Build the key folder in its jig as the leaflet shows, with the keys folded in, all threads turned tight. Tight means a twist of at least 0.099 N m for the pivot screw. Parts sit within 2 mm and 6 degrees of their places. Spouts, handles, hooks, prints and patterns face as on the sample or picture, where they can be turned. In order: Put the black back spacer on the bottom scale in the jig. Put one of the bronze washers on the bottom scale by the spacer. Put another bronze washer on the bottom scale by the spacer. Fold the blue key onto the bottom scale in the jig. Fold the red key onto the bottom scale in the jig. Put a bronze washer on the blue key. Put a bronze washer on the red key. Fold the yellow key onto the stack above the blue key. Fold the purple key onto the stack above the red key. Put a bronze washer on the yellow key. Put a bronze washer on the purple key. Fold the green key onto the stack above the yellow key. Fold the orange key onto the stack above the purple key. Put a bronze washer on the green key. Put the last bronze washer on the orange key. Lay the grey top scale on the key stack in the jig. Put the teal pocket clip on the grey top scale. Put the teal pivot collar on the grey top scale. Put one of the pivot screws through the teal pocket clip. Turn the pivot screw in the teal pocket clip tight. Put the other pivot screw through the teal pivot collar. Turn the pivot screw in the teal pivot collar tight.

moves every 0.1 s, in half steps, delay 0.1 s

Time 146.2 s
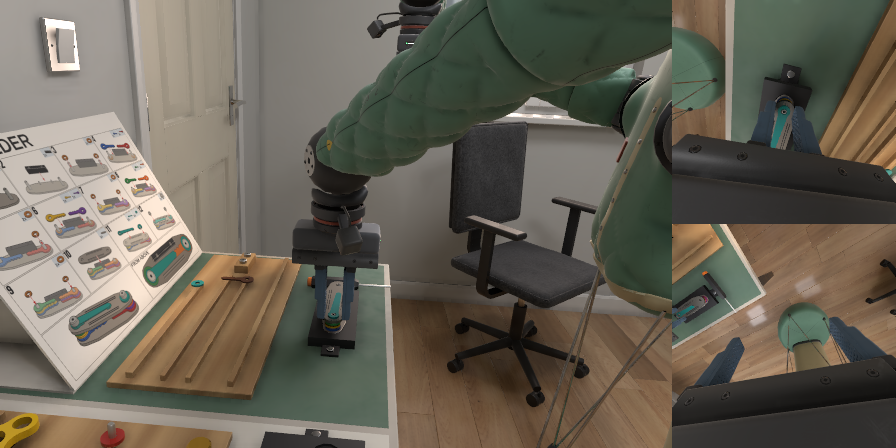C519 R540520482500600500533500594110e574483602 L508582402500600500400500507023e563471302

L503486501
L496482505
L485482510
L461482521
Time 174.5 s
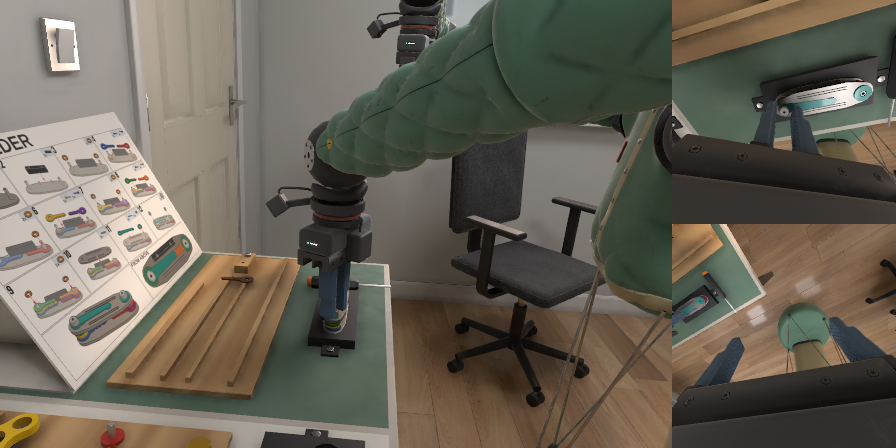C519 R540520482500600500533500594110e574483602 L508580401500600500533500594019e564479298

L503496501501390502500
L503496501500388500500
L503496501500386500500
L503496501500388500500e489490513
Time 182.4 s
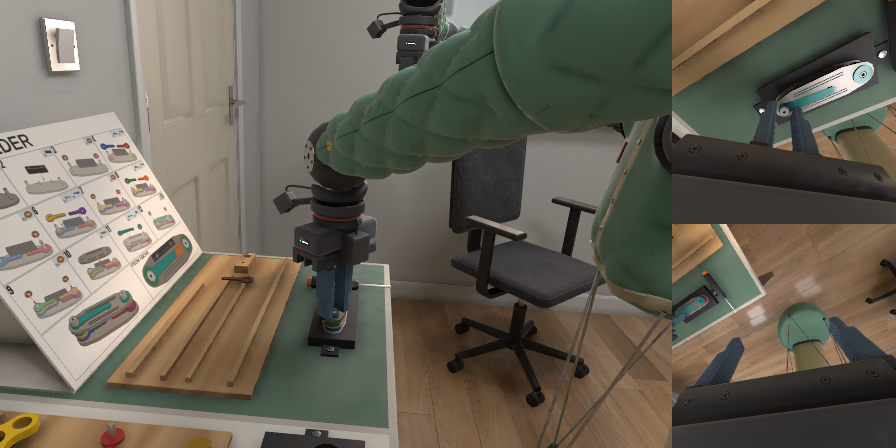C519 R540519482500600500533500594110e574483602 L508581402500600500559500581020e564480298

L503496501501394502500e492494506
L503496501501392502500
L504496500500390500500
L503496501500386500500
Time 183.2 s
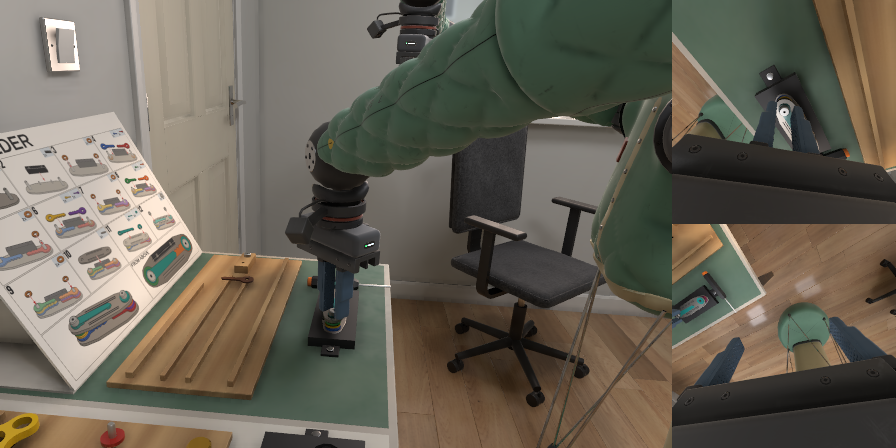C519 R540520482500600500533500594110e574483602 L508581401500600500417500556020e564477299

L503496501500388500500
L503496501500390500500
L503496501500390500500
L503498501500388500500e489488513
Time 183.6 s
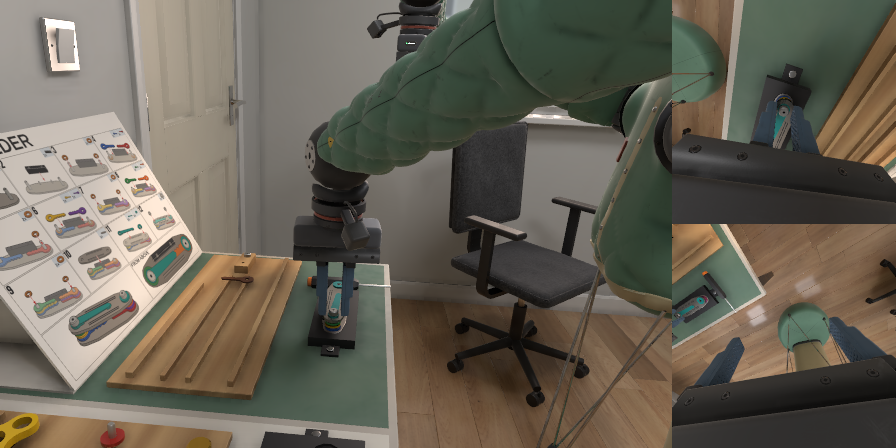C519 R540520482500600500533500594110e574482602 L508581401500600500402500479020e564474300

L503496501500386500500
L503496501500390500500
L503496501500390500500
L504498500500388500500
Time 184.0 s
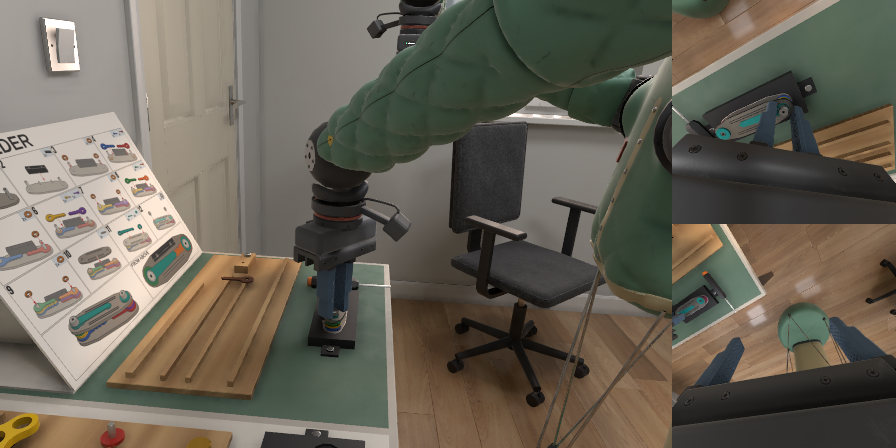C519 R540519482500600500533500594110e574483602 L508581402500600500448500414020e563471302

L504496500500388500500
L503496501500388500500e489488513
L503496501500390500500
L502496499500388500500
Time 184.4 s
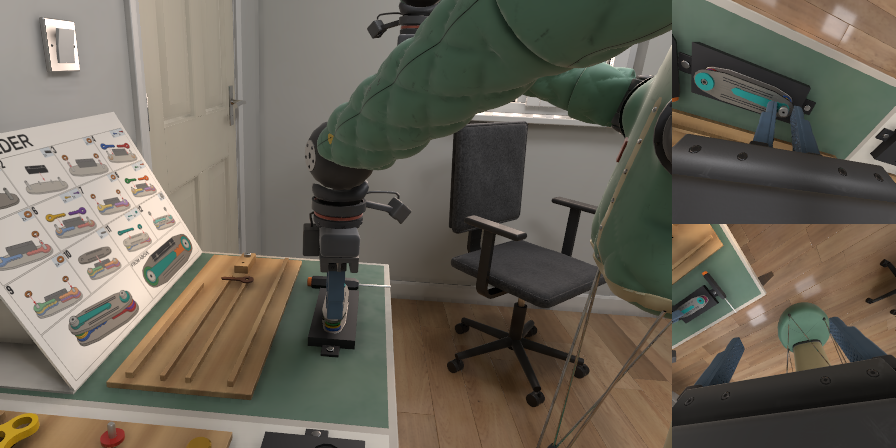C519 R540520482500600500533500594110e574483602 L508581401500600500527500404020e563468303

L503496501501390502500
L503496501501388502500
L503496501500390500500
L503496501500388500500
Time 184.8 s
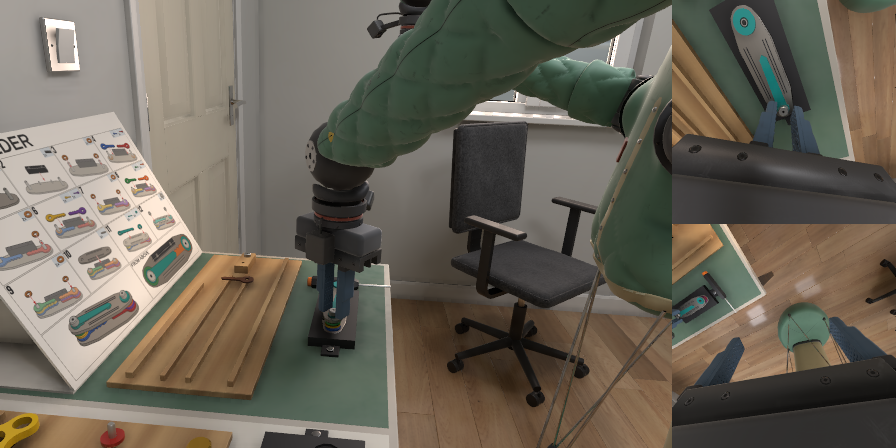C519 R540519482500600500533500594110e574483602 L508581401500600500588500453020e563464305

L503498501500398500500
L503496501500414500500
L503496501500442500500
hold
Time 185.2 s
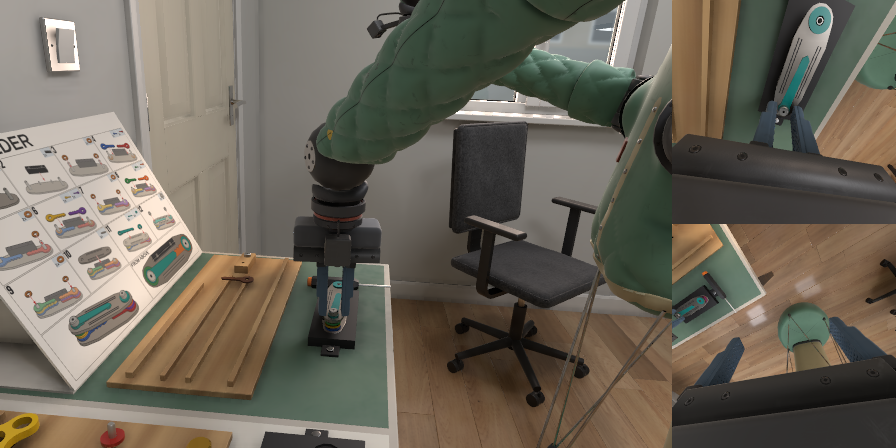C519 R540520482500600500533500594110e574483602 L508581401500600500599500513020e563460308

hold
L503496501500500500500
hold
L503496501500500500481
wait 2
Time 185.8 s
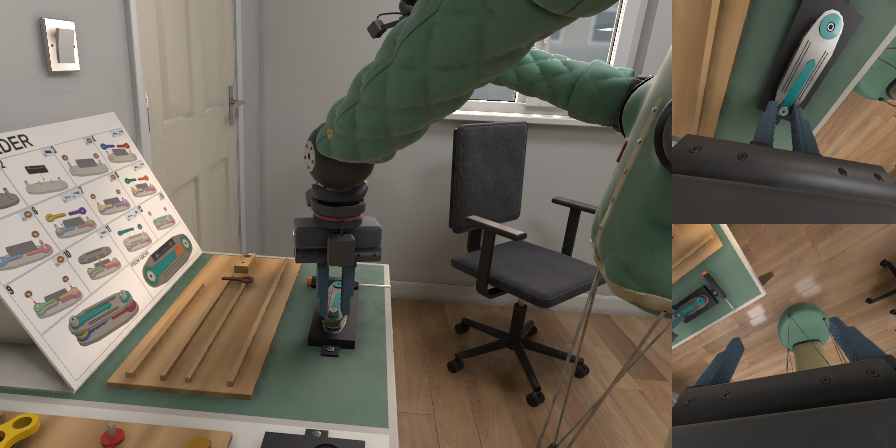C519 R540520482500600500533500594110e574483602 L508581402500600500599500516020e562459308

hold
hold
hold
L502496499501514502500
L502496499501540502500
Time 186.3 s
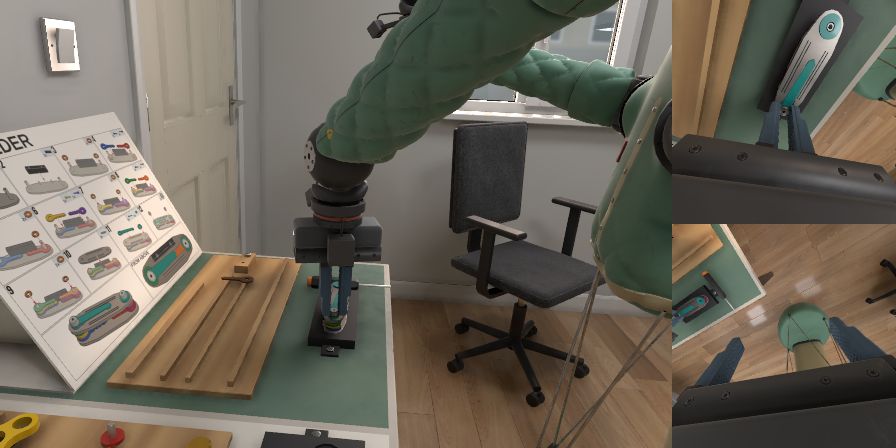C519 R540520482500600500533500594110e574483602 L508581401500600500599500515012e563460308

L503496501500570500500
L503496501498594501500
L503498501500604500500
L503498501500610500500
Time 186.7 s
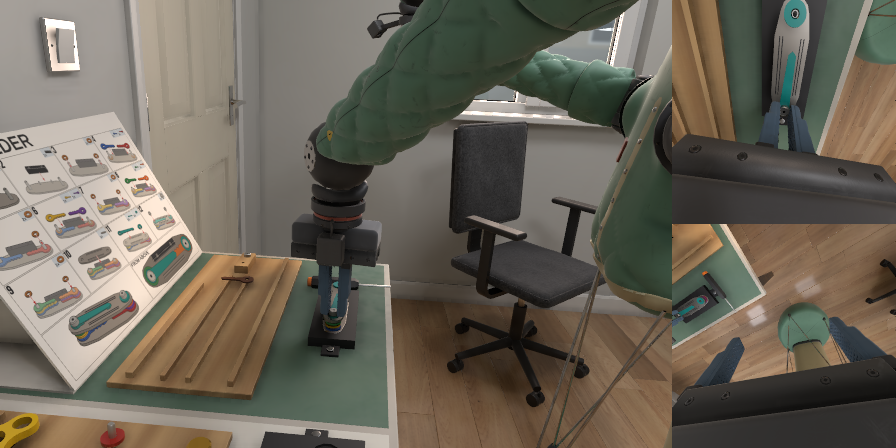C519 R540520482500600500533500594110e574483602 L508581401500600500592500461012e563464305

L503496501500614500500
L503496501500612500500
L503496501500612500500
L503496501500610500500
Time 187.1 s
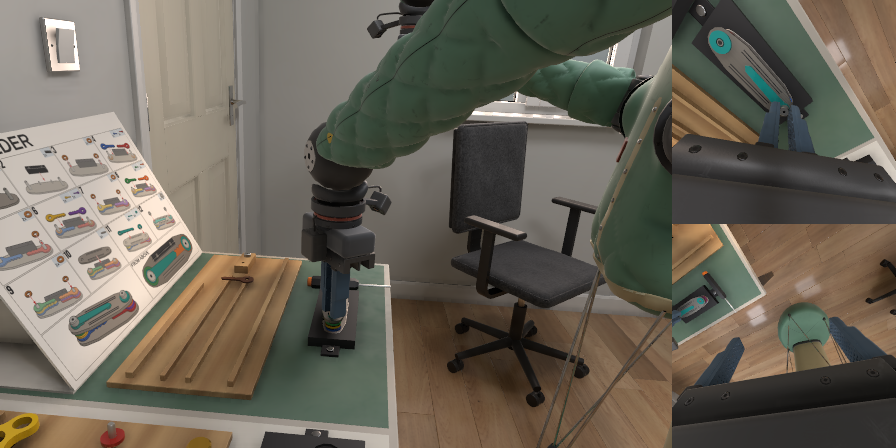C519 R540520482500600500533500594110e574483602 L508581401500600500535500406012e563468303

L503496501500612500500
L503496501500612500500
L503496501500614500500
L503496501500610500500
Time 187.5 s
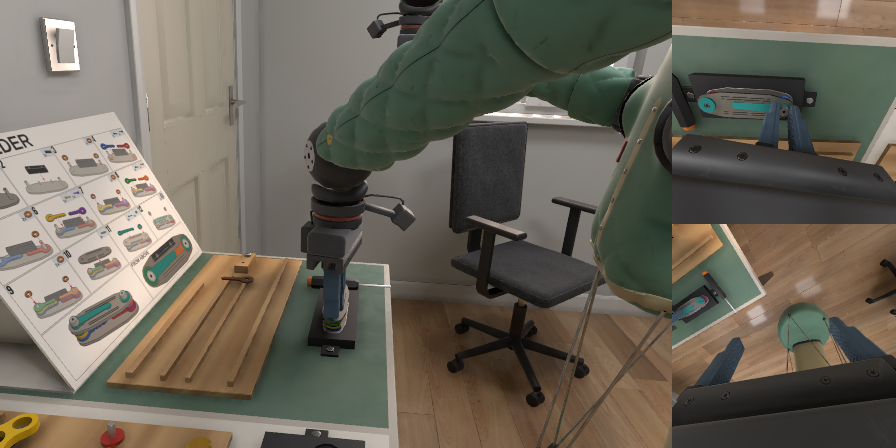C519 R540520482500600500533500594110e574483602 L508581401500600500456500410012e563471302

L503496501500610500500e492518497
L503496501500610500500
L503496501500614500500
L503496501500614500500
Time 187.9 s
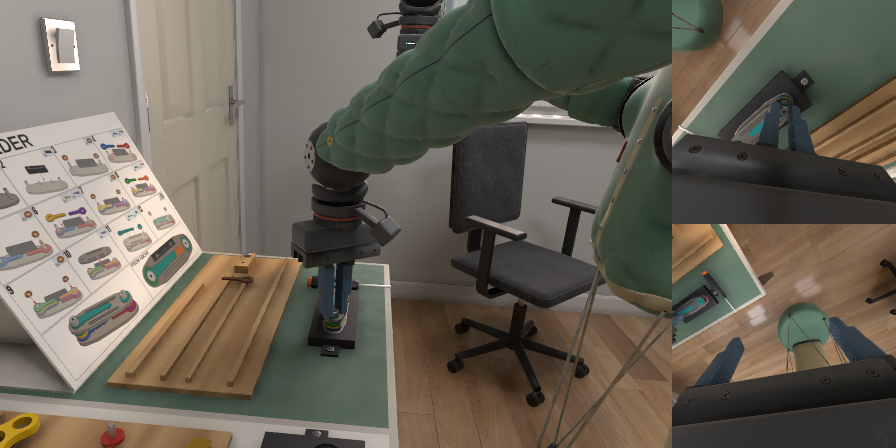C519 R540520482500600500533500594110e574483602 L508581402500600500405500470012e563474300

L502496499500610500500
L502496499500612500500
L502496499500612500500
L502498499501612502500e492512502
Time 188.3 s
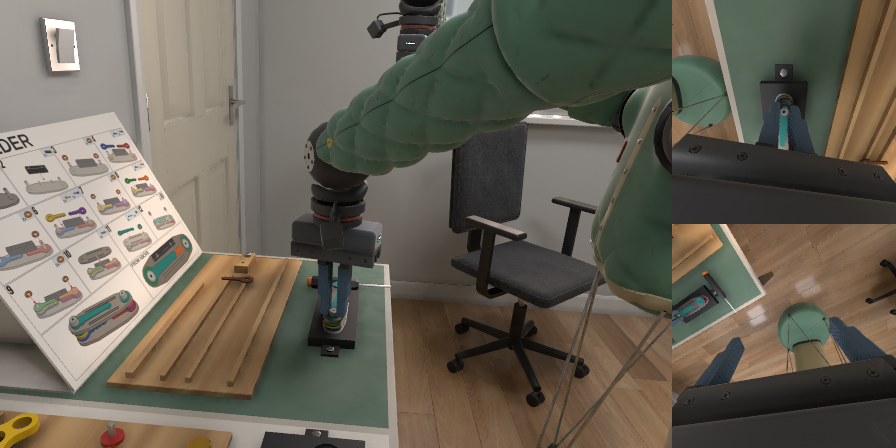C519 R540520482500600500533500594110e574483602 L508581402500600500413500549012e564476299

L502498499501610502500
L502496499498612501500
L502496499498614501500e489506506
L503498501500610500500
